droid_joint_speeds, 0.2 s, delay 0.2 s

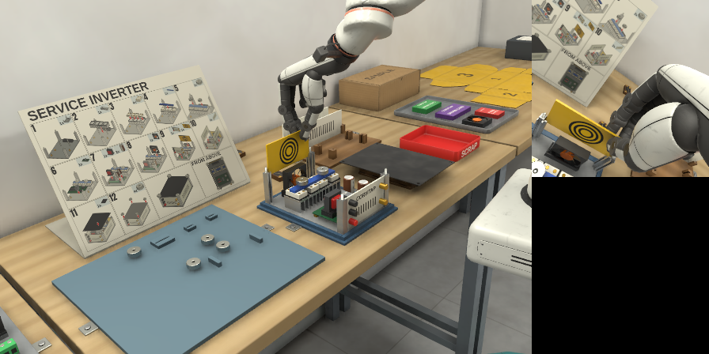R joints -22 -5 128 -53 29 59, 563 152 134, 9 1 -100, 99 -11 9, 0, tips 21 56 176, 34 75 177, 8 75 177, -15 61 79, -31 60 72. Torso joints 485. Base. Camera -65 987 512, 60 -68 -42, -77 -63 -7

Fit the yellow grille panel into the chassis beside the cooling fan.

[0.03, 0.06, -0.01, 0.08, -0.04, -0.05, 1.00, 0.000, 0.000, 0.000, 0.000, 0.000, 0.000, 0.000, 0.000, 0.000, 0.000, 0.000, 0.000, 0.000, 0.000, 0.000, -0.001, 0.000, 0.000, 0.00]
